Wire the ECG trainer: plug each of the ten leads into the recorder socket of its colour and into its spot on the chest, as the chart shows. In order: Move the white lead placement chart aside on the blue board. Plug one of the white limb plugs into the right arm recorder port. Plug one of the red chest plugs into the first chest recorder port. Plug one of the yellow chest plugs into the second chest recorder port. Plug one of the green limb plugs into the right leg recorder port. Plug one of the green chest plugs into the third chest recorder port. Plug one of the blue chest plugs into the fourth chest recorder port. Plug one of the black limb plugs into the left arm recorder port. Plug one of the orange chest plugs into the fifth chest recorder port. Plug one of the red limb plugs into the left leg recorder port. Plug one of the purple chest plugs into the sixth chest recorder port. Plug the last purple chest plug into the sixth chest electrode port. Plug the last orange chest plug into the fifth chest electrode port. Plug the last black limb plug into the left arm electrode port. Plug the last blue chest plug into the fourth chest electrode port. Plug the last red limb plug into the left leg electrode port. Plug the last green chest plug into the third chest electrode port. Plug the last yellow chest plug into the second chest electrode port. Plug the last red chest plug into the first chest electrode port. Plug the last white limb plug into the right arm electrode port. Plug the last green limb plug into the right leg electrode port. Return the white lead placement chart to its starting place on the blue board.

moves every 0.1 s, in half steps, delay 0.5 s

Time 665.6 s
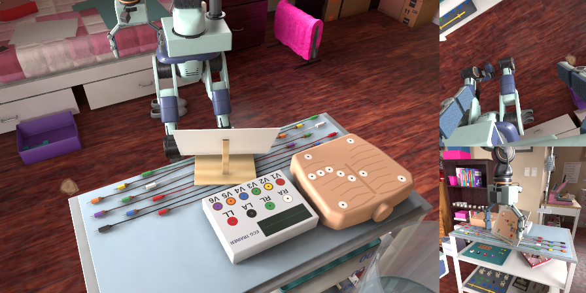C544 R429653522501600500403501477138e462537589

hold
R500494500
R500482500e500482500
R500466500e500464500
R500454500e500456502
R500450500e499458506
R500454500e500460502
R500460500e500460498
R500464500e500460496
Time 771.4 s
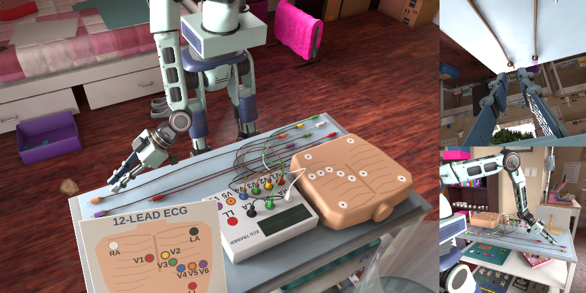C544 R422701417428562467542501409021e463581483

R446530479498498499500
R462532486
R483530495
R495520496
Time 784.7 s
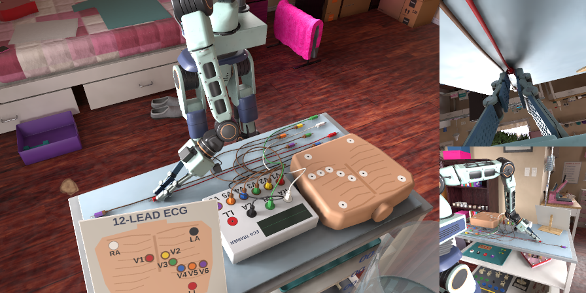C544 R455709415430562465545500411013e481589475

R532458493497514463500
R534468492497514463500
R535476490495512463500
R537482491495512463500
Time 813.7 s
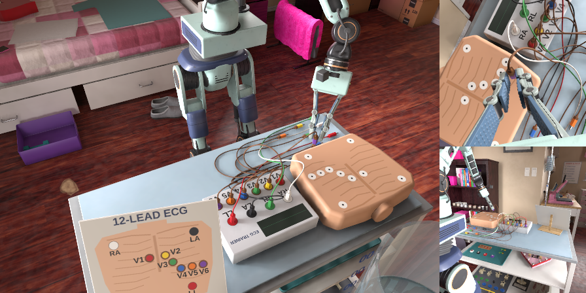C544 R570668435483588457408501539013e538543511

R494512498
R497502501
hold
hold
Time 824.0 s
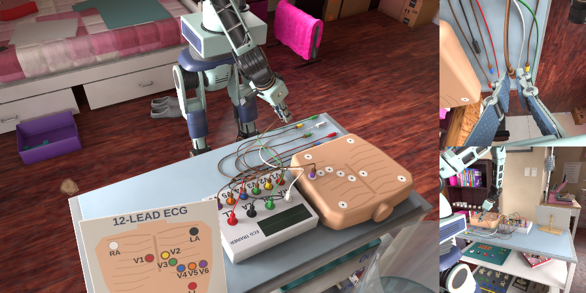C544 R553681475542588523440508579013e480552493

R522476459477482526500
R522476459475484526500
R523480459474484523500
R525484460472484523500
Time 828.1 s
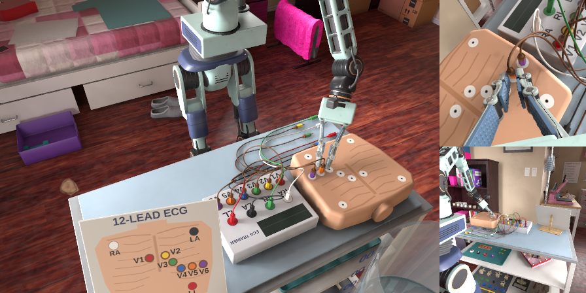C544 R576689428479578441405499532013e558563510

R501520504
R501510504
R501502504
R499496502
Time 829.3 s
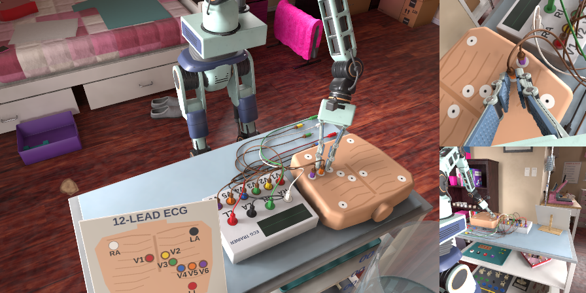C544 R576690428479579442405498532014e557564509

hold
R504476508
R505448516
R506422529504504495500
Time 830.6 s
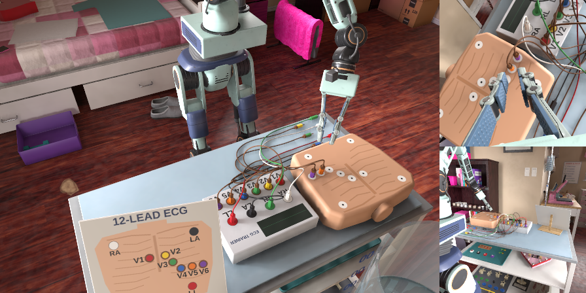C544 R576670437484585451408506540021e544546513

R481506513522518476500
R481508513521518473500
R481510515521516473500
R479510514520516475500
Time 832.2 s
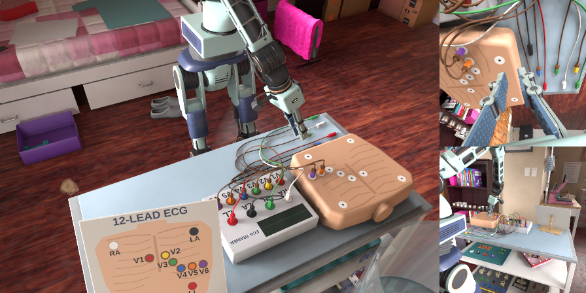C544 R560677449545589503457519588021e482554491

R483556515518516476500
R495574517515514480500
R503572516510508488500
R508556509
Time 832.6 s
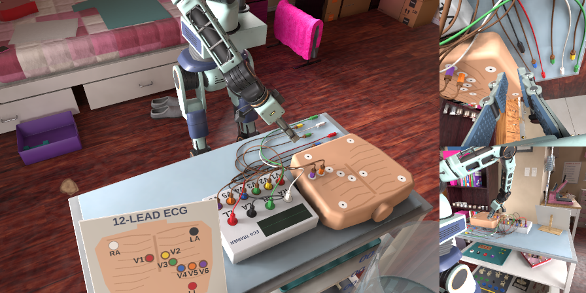C544 R555682452562578509472511595021e462569489

R507532504500500500500
hold
R498500499
hold
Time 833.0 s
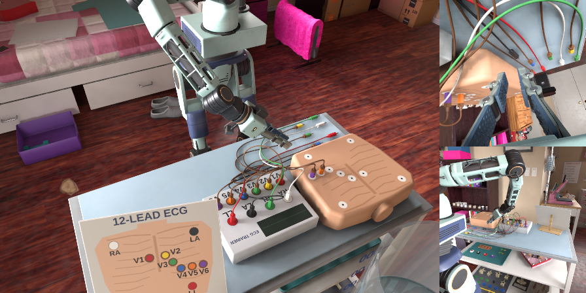C544 R551694456577563511485501599021e447590489

R504502501
R520504504e509510492
R538510506e517516486
R553518506
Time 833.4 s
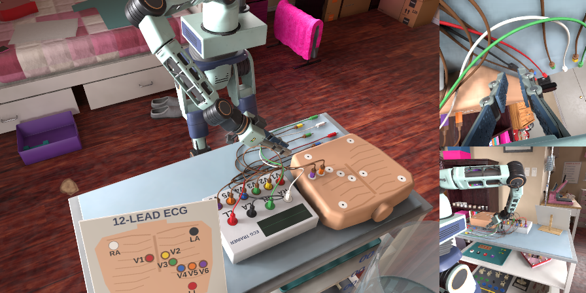C544 R552702457578562511486500599021e447598488

R555524507500502500500
R540528506
R520530504
R506518500
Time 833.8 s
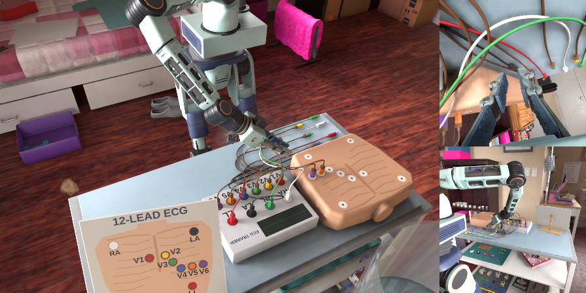C544 R554702457578562511486500599021e448599488

hold
R502508501502500501479
hold
hold
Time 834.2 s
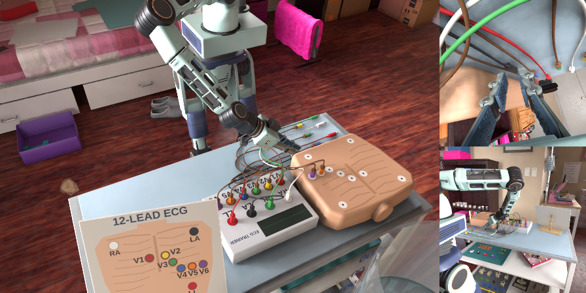C544 R564707459578562511486500599021e454604483

hold
R500506500
hold
hold
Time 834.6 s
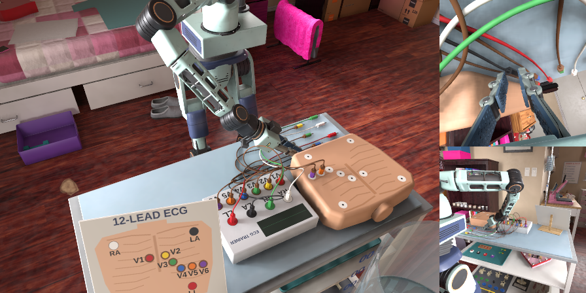C544 R565709459578561511487500599021e454606483

hold
R496480499494498506500
R492450498490494512500
R493420496486488517500
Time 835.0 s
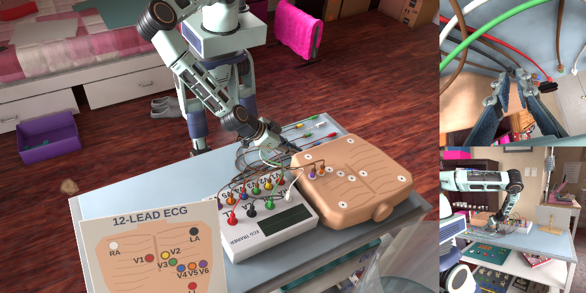C544 R565709459578561511486499599013e455606483

R492410491483484520500
R497418482482482524500
R503432476483482526500
R507448471483482526500e582408513
R510456468483480526500e584426514
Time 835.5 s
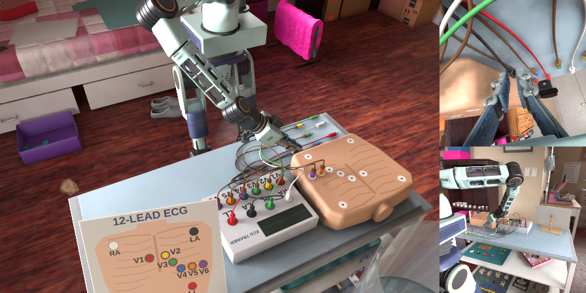C544 R564702458574566510484504599013e456598483

R511464466483480526500e586440514
R513466464483480528500e588448515
R515470465481482527500
R514472462481482527500
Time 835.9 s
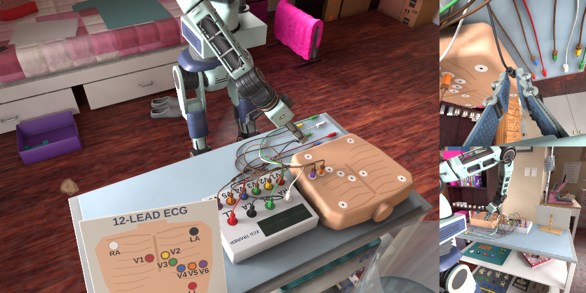C544 R564686454560580509470512594013e469570485

R514472462483482526500
R515472461481482526500
R517476459481482527500
R517478459481482527500
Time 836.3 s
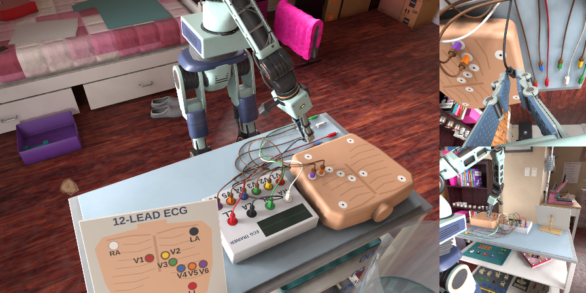C544 R566678447542591506453516587013e487557488

R517480459480482525500
R517482459478482524500
R520484456478482524500
R523486455476482524500
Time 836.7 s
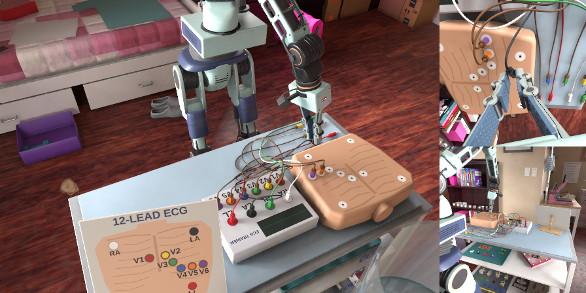C544 R569672439523597497438517577013e504551492

R523492455474482521500
R523496453475482519500
R528500450473482519500e550522507
R529506448471482518500
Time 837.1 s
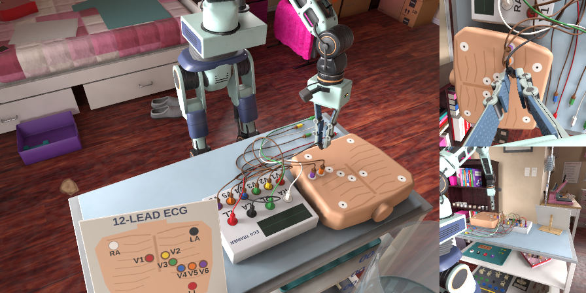C544 R573668430506599485425514565013e518550495

R530512446470484516500
R528522444470484514500
R523542440472484514500
R516562442477486512500
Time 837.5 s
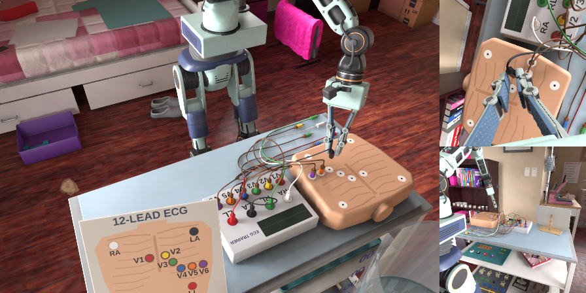C544 R578666419494594467415512552013e531553497

R507564458486492506500
R498554474
R495530488
hold
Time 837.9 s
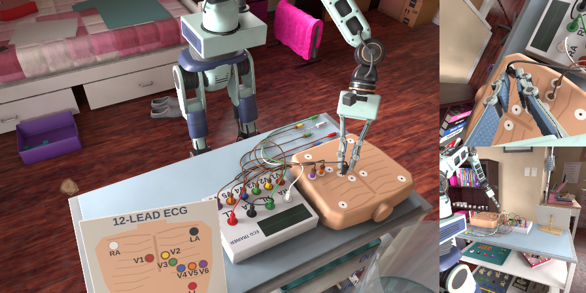C544 R584670407488584447408511538013e542560498

R499502502
hold
hold
hold
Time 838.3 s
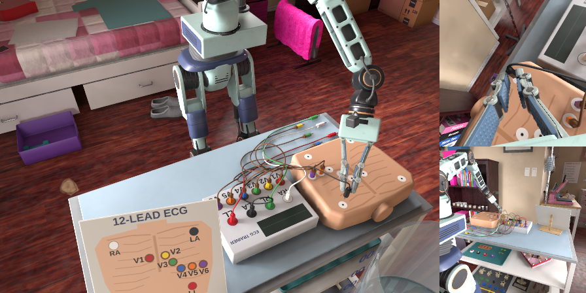C544 R586682399487578439406510533013e551573496

R500508500
R502516501501500498500
R502518501
R500514500
R500512500
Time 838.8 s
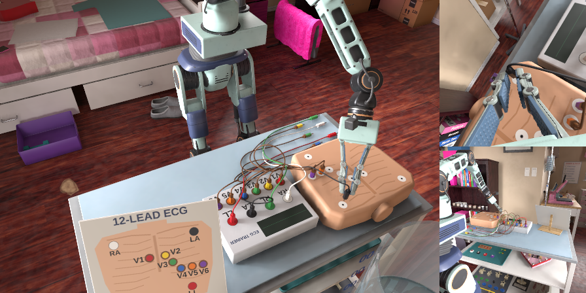C544 R585683399487579439406510533013e551574496

R500512500
R500512500
R500510500
hold
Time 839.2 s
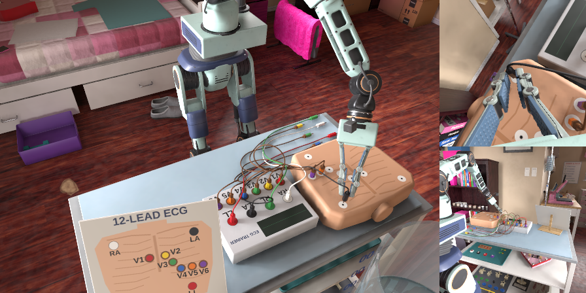C544 R586685399488579440406511533013e551575496

R500506500
hold
hold
R500516500
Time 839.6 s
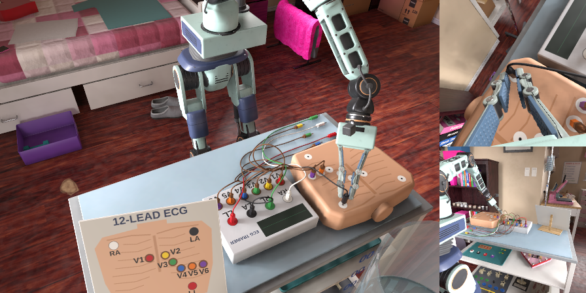C544 R586688399488579439406511533013e552577495

R499526502
R499532502e499518491
R501536504
R501540503
R503544505
hold
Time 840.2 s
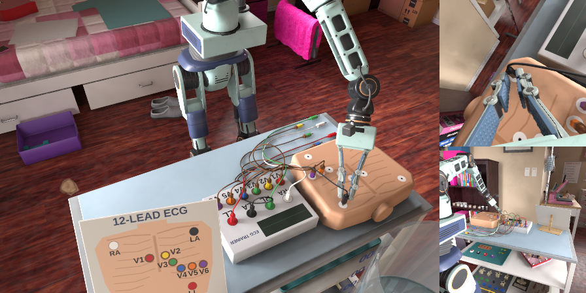C544 R586688399488578439406511533013e553578495

R501534504
R501524504
R499514502
R499504502
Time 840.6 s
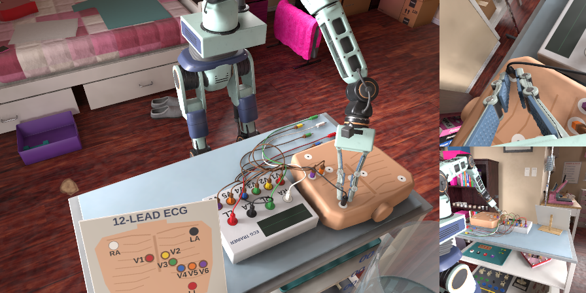C544 R586690399487577438406511533013e553580495

R500498500
R500496500
hold
hold
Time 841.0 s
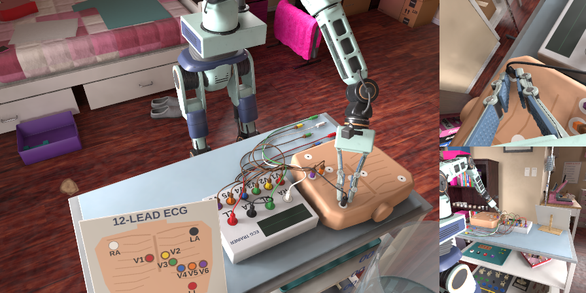C544 R586691399487577437406511533013e554580495

R500498500500500500510
R500498500500500500508
R499498502
hold
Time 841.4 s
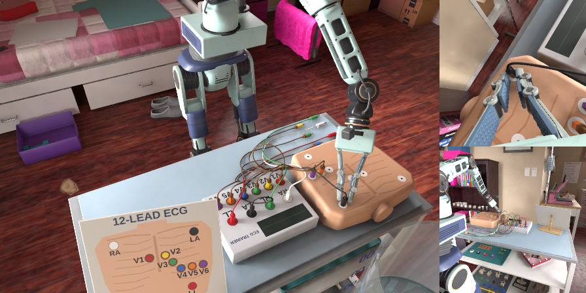C544 R586690399488579440406510533013e552579494

hold
hold
R501476509
R505448518501500498500
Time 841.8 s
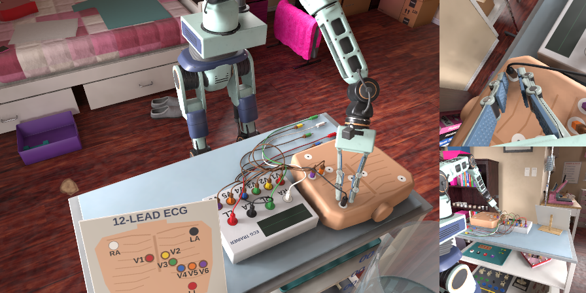C544 R586690399488579440406510533023e552579494

R504420533504502495500
R501418542509504492500
R496436547517508486500
R491462549525512481500
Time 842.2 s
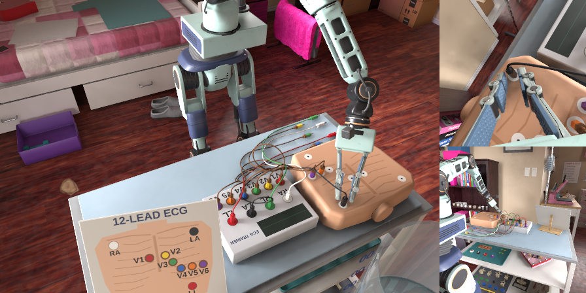C544 R585690399488579440406510533021e552579495

R487484546528514477500
R488498544528514477500
R486502544528514477500
R487502542528514477500e434488477
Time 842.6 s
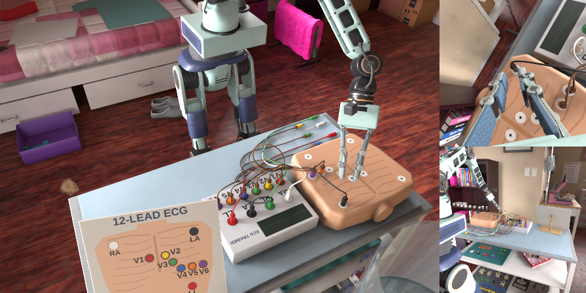C544 R586674407491582443407514535021e548565499

R487504542528514477500e432492476
R487506542526514477500e433496479
R486508544528512477500e433500479
R486508544528512477500
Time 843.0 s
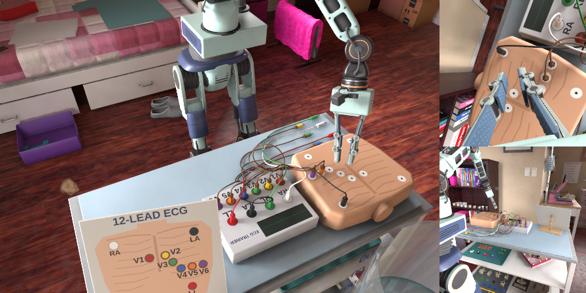C544 R584670417500592460414520547021e536556498

R486512544529514476500
R486514546527514475500
R484516545526512477500
R484518545526512477500
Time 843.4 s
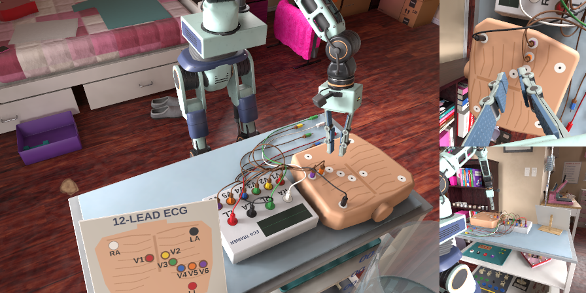C544 R581671426513597478424524560021e522553493

R483522547528512477500
R481522546528514477500
R481524548526514477500e416544480
R481526548527512475500e414552481
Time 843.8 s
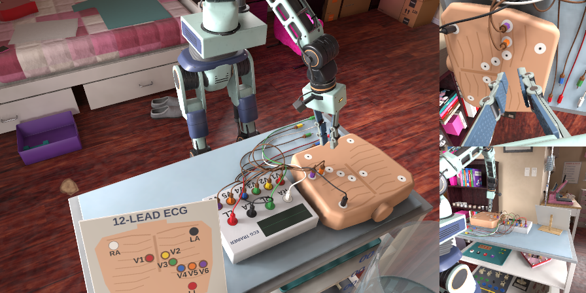C544 R578673436529596496434523572021e508554489

R481528548527512475500e419558485
R481528546526514477500e420564489
R482532549526514477500
R484538550526512477500
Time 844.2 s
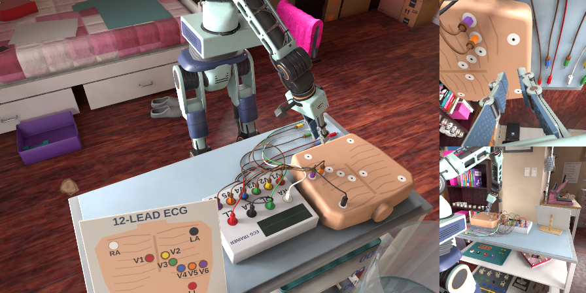C544 R574677446545589510446518582021e493559486

R491556548526510479500
R498574546521510481500
R503572530512506489500
R508556515505502497500
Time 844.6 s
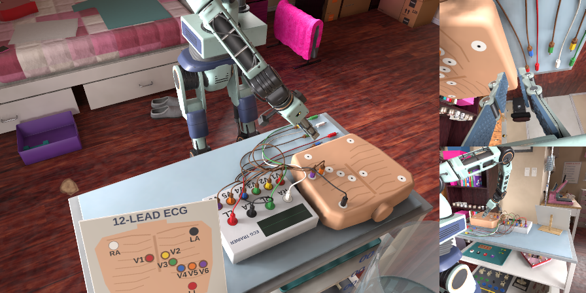C544 R570683457561576521457510590021e475571482

R507532504
hold
hold
hold
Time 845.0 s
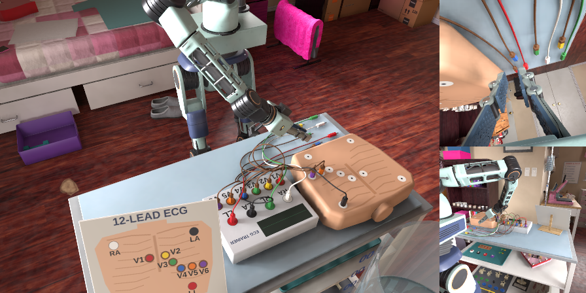C544 R569696467573562527465500594021e462591481

R519506506
R538512514
R551520518499500497500
R551524518
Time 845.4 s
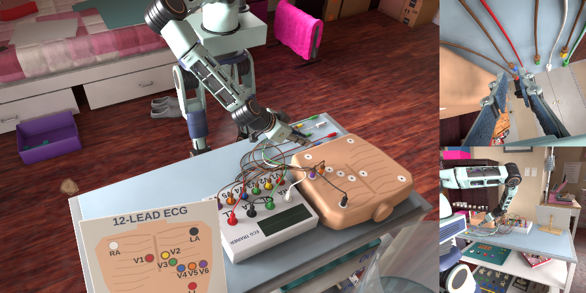C544 R570702467574562528465499594021e462598480

R536528511
R519530506
R506520502e499522496
hold
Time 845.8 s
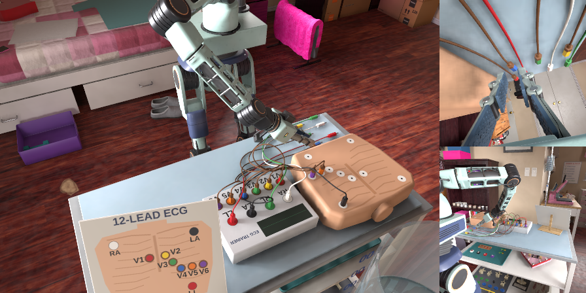C544 R575703469573562528465499594021e465599478

R500506500499500502479
hold
hold
R501504496
